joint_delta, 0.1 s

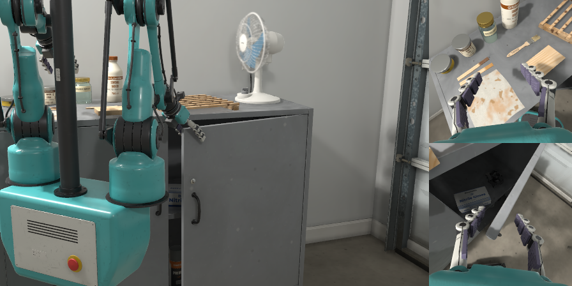R joints -21 18 146 -29 54 43, 577 -72 360, 69 -15 -70, -21 -98 0, 71. L joints 37 -20 96 19 49 -25, 447 411 589, 67 20 -71, 32 -95 4, 90. Torso joints 11. Camera -1092 -904 777, 89 40 -23, 41 -91 2

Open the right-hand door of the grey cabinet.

R540466518541474434500 L473481498468487512500
